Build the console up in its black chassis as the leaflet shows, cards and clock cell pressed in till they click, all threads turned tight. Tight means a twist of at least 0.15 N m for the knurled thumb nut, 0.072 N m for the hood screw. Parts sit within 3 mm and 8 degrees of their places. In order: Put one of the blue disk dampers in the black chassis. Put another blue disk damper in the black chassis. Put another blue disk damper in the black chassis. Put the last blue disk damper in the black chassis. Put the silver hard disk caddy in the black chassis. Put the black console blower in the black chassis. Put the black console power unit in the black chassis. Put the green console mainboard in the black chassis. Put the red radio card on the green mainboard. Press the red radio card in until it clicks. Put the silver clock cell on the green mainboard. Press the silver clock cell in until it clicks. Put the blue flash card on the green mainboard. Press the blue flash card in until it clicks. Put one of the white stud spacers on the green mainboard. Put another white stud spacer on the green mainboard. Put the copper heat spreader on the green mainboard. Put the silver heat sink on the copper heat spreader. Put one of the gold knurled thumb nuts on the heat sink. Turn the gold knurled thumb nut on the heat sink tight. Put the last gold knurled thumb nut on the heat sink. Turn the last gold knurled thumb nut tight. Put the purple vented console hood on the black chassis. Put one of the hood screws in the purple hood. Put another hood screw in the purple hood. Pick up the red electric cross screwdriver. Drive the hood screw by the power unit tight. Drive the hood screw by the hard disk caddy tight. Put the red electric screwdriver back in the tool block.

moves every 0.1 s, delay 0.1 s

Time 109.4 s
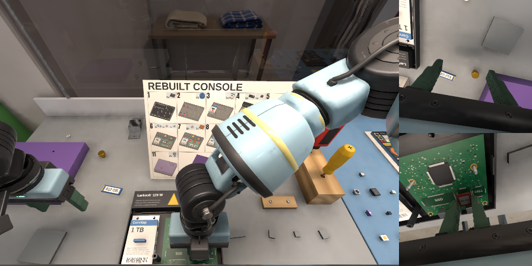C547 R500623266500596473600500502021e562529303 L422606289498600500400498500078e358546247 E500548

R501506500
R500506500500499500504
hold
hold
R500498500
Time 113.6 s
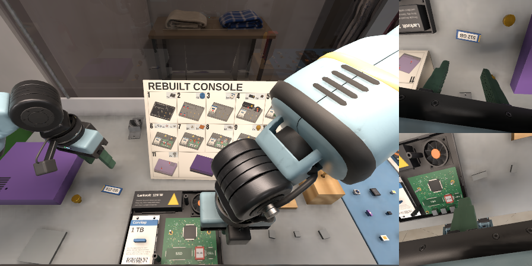C547 R514603275499600500600501503000e580506292 L432606318508599509404505528057e368548268 E500547

R551500525 L520500559509515497493e526502530
R541500520e549516481 L520500558509515497500e527504529
R530501515e537520486 L521499559509515498494
R516506509 L522499560510515498500
R506510504 L524500560510514498500
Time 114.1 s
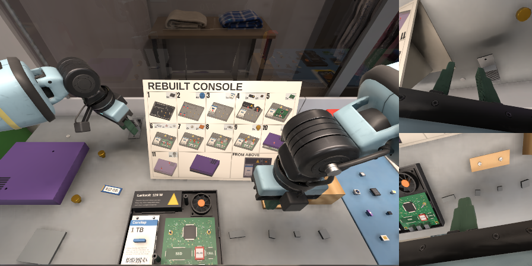C547 R541603288500600500600500503000e609512282 L445605353518596519418504557038e383549285 E500548

R500508500 L528507557507511499500
R499503500 L533512552505507500500
L528527537503503500500
L519540522502501500497
L508539510
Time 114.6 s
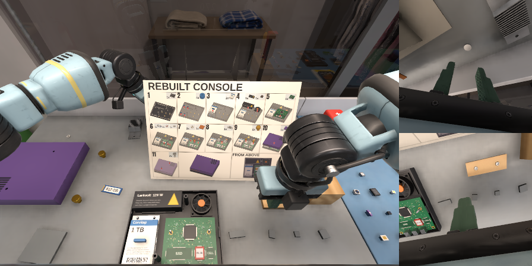C547 R542606289500600500600500503000e610514283 L460611380525594525430499571038e409555299 E500548

R499499500 L502527503e508511501
L499514500e501504500
L500505500
hold
hold
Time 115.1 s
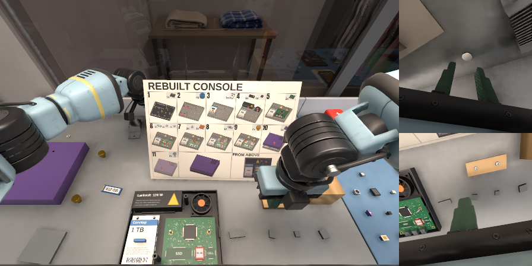C547 R542606289500600500600500503000e610514283 L462623383525593526430499571035e415560300 E500548

hold
hold
L500506500
L500512499
L501516499
L500515500
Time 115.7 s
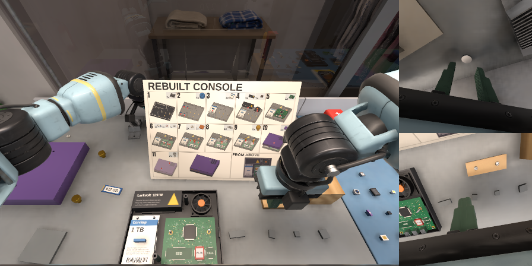C547 R542606289500600500600500503000e610514283 L462626383525593526430499571035e416562300 E500547

L500510500
hold
hold
hold
hold
L500501500500500500497
